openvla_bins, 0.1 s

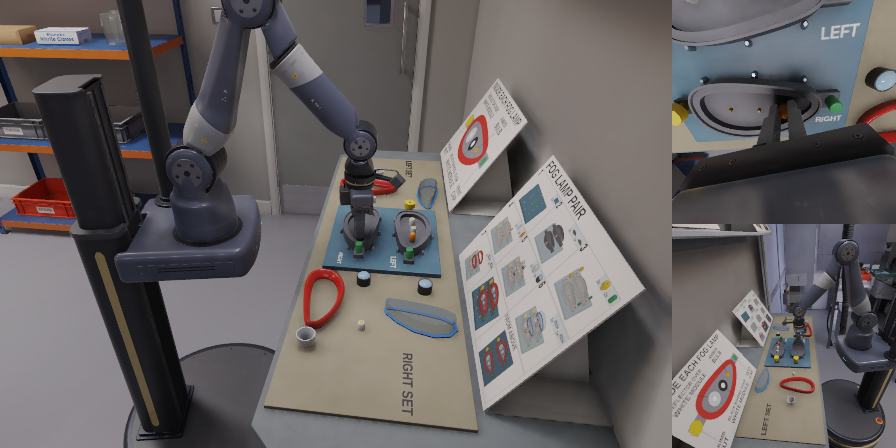R 55 15 1074, 1 85 52, 7 52 -85, 13. Base. Camera 625, -1 -85 -52

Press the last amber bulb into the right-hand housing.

128 129 129 128 128 128 16 128 128 128
